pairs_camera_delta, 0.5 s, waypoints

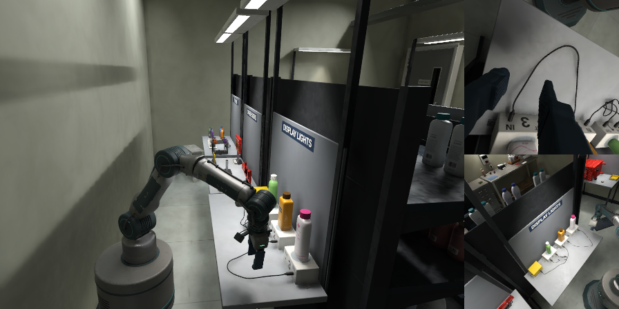R 76 361 1013, -6 82 57, -23 -57 79, 45. Base. Camera 776, 2 -96 -29

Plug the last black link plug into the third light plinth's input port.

done
